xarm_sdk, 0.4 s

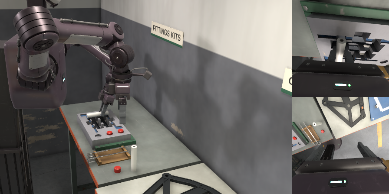R 360 -258 1158, 0 0 -100, 0 -100 0, 110. L 279 374 873, -32 -10 -94, 30 -96 0, 24. Base. Camera 306 -1290 1630, 12 92 -37, 99 -12 3
right.set_servo_cartesian([360.1, -258.0, 1158.4, -180.0, 0.1, 0.0])
right.set_gripper_position(850)
left.set_servo_cartesian([279.2, 373.8, 873.0, -179.9, 19.7, 17.2])
left.set_gripper_position(184)
base.move(0.0, 0.0, 0.0)

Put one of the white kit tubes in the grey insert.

right.set_servo_cartesian([360.3, -257.7, 1158.4, -180.0, 0.1, 0.0])
left.set_servo_cartesian([280.1, 374.0, 846.9, -180.0, 19.6, 17.2])
left.set_gripper_position(118)
base.move(-0.1, 0.0, 0.0)
